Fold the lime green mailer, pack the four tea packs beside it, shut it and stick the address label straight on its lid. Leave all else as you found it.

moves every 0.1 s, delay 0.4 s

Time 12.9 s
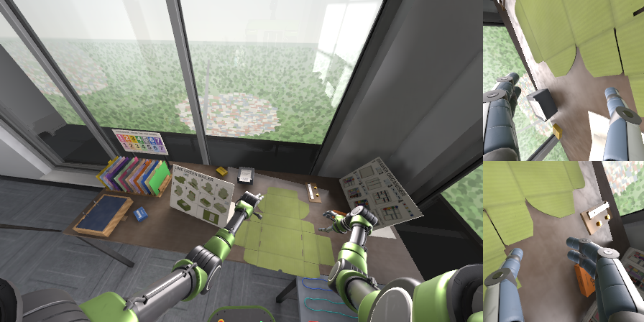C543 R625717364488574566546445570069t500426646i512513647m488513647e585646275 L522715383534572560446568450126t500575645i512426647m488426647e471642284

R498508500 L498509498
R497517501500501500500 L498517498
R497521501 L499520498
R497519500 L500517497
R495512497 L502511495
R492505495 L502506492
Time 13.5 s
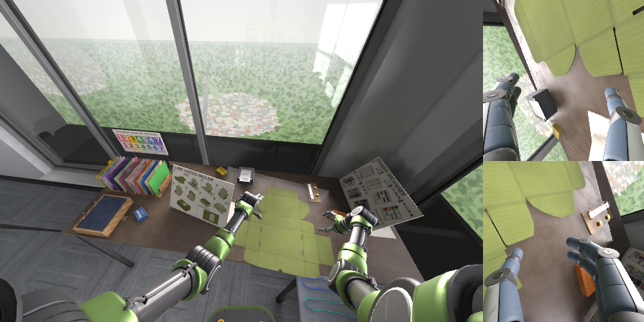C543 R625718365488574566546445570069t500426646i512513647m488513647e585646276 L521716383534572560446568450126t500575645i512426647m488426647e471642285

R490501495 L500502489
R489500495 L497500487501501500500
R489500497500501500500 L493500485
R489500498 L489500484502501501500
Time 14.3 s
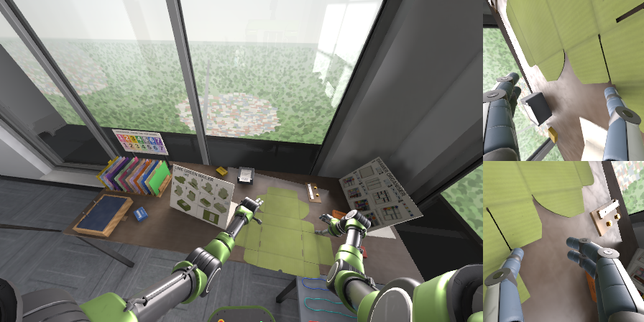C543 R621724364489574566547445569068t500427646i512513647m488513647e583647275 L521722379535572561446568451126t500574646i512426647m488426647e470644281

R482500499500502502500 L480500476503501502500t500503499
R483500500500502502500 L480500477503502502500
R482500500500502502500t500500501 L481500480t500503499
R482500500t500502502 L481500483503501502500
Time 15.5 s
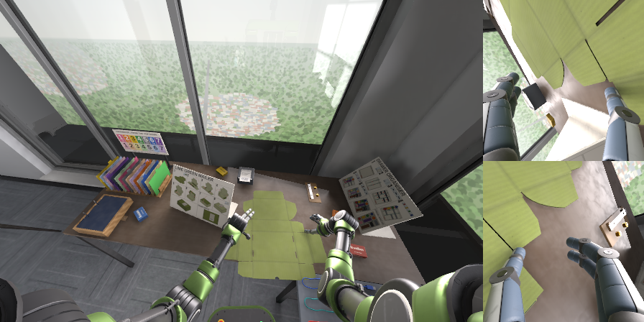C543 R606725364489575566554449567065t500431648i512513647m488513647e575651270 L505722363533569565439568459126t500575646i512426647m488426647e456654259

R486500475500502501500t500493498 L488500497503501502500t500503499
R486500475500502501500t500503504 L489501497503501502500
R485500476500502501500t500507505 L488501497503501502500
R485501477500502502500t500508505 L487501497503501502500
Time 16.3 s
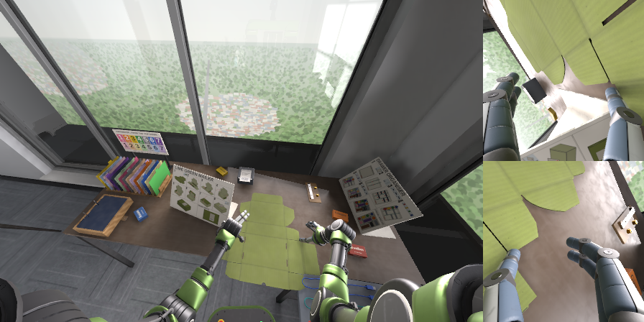C543 R597726351489575566559452565068t500427647i512513647m488513647e566655256 L496722361531566568435567464126t500575645i512426647m488426647e453655254

R495499494t500493495
Rt500491495
Rt500487493 L498500499
Rt500486494
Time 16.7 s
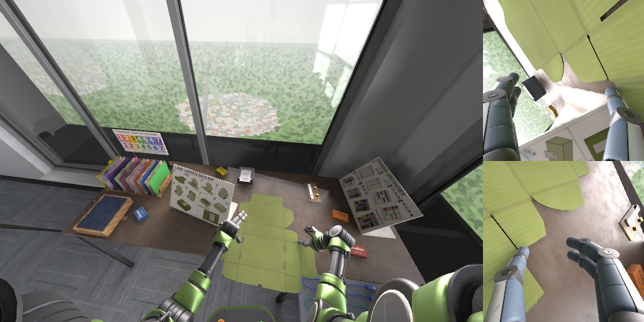C543 R593726346489575566560453564062t500433648i512513647m488513647e562656251 L494722361531566569434567466126t500575645i512426647m488426647e452656252

Rt500489496
Rt500501503
R499500499501500500500t500507505
Rt500510506 Lt500503500
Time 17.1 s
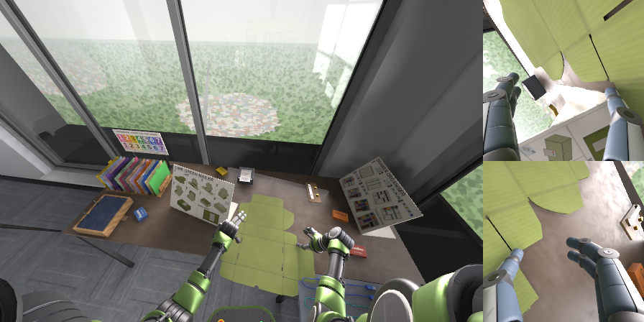C543 R592726345489575566561453564072t500423643i512513647m488513647e562656250 L493722361531565569433567466126t500575645i512426647m488426647e452656252

R500498500t500519508 L500498500
R500492500t500521507 L502493500
R505488498501502502500 L505486499496499497500
R514485494502504507500t500509502 L508477498487497491500t500500499
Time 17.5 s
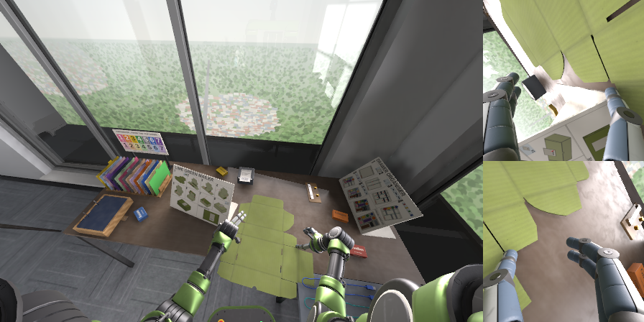C543 R592726345489575565561453564075t500421644i512513647m488513647e562656250 L493722361531565569433567467126t500575645i512426647m488426647e452656252

R520487492501507513500 L513477492481492486500t500498500
R520491492500509520500 L519486483478486484500t500498500
R515495494498511525500 L523497475478480485500
R510498495497512529500 L526504470478477486500
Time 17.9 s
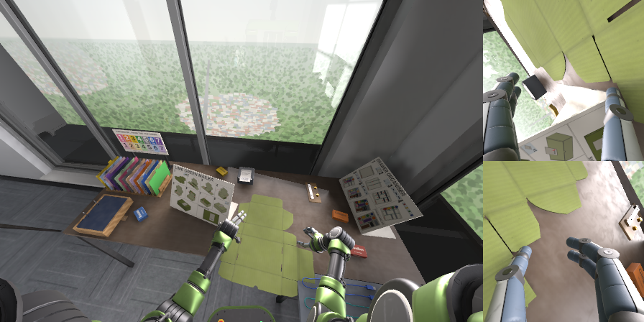C543 R594723345488574566563454562053t500443652i512513647m488513647e562656250 L494719361532568567436567463126t500577645i512426647m488426647e452656252

R507500495497512531500 L525507468478475487500
R505501495497512532500 L525507467478475487500
R501500497495511532500 L525507467478475487500
R495499501491511531500 L525508467478475487500
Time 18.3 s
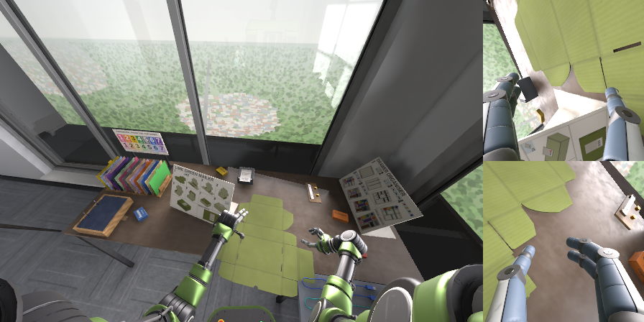C543 R599721343480571567577469556052t500444652i512513647m488513647e568655254 L500716356533575557454565440126t500575645i512426647m488426647e454655256

R490497505488510530500 L525509468478475487500
R487496508487511530500 L524509468478475487500
R485496509487511529500 L524508468478475487500
R484496509486511529500 L524508467478475487500
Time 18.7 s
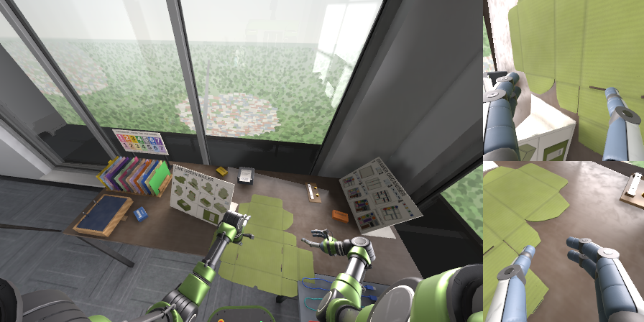C543 R600721342464564568589501546052t500444652i512513647m488513647e576653260 L508719345530583547483553417126t500575645i512426647m488426647e455655257

R486496507488509524500 L524508467479475487500
R491497504492506516500 L525509468479476487500
L527510470482482490500
L530511473487491495500
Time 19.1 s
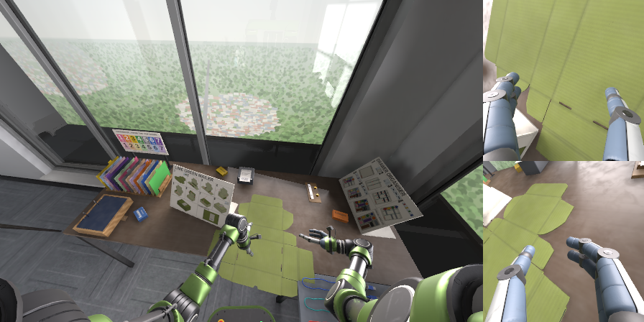C543 R596721344452560564588536532052t500444652i512513647m488513647e582650265 L516722335530589534514531406126t500575645i512426647m488426647e456655257

L533513476491499499500
L535514477494504501500
L529512481496505501500
L519507487
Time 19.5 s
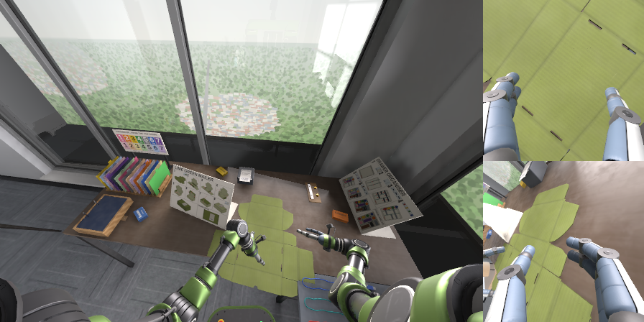C543 R593720346446556562581554522052t500444652i512513647m488513647e584649267 L525725325534591522539507408126t500575645i512426647m488426647e456655256

L508503493
hold
L499500499
hold
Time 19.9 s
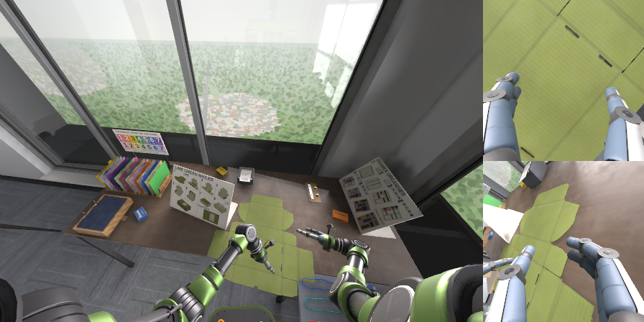C543 R593720346446556562581554522052t500444652i512513647m488513647e584649267 L535729318534593515537501407126t500575645i512426647m488426647e460654259

L499500500
L501505502500499500500
L501509503500498500500
L501512502
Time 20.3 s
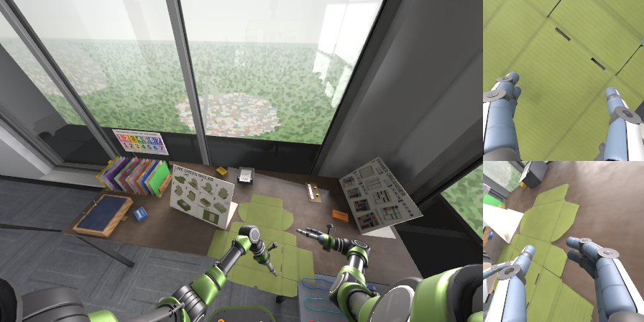C543 R593720346446556562581554522052t500444652i512513647m488513647e584649267 L537730317534593514536501407126t500575645i512426647m488426647e461654260

L500511501
L498507500502499500500
L497503499504500499500
L496501497509500498500
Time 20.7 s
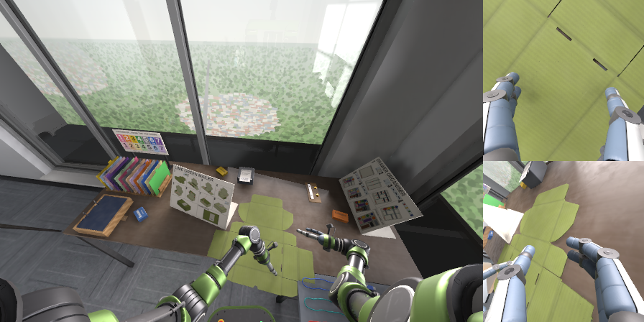C543 R593720346446556562581554522052t500444652i512513647m488513647e584649267 L537732318534593514537501407126t500575645i512426647m488426647e462653261

L497499495514500497500
L497497493520500497500
L497496492524500497500t500498501
L497496492526500497500
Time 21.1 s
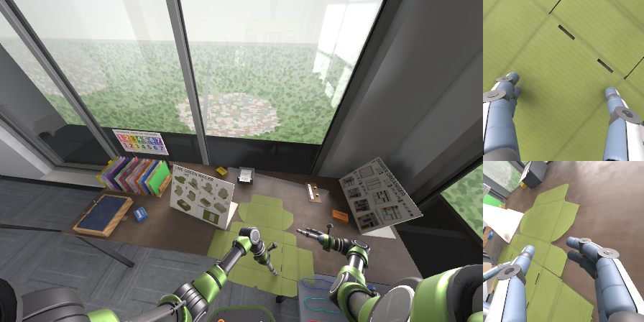C543 R593720346446556562581554522052t500444652i512513647m488513647e584649268 L537734319534592517538503407126t500576645i512426647m488426646e461653260

L498497491526500497500
L498498492525500498500t500497501
L498498493522500498500
L498499495516500499500t500497501
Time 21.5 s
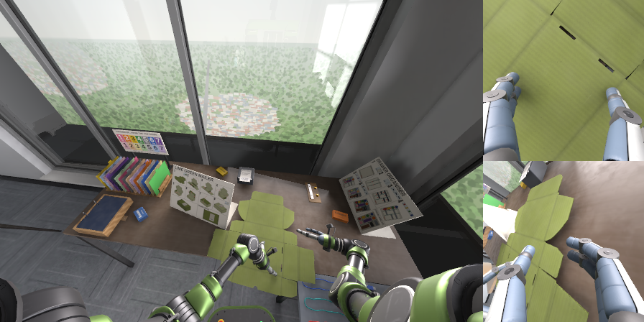C543 R593720346446556562581554522052t500444652i512513647m488513647e584649268 L537732317538586535539520410126t500577645i512426647m488426647e454656249

L498500497510500499500
Lt500497501
hold
Lt500496502
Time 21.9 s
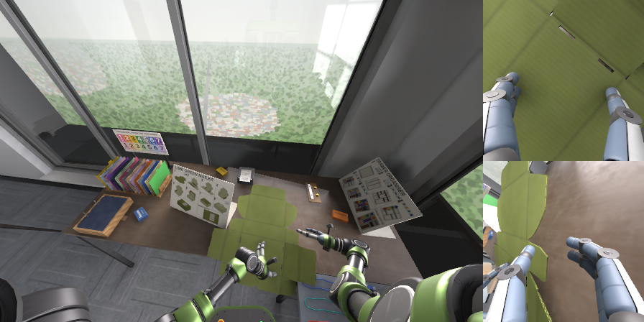C543 R593720346446556562581554522052t500444652i512513647m488513647e584649268 L537731316540573555540540417126t500576645i512426647m488426646e448656242

L499501500502500501500
R490499502500498501500
R475499507499495502500
R461499513499492503500 Lt500496502
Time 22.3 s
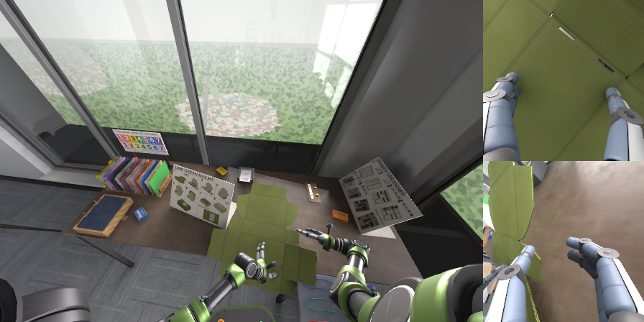C543 R593720346446556562581554522052t500444652i512513647m488513647e584649268 L536731316541570558540543419126t500576645i512426647m488426646e447656241

R452499516498490504500
R450499516497490503500 Lt500496502
R453501515496491501500
R456502514495492499500 Lt500495501
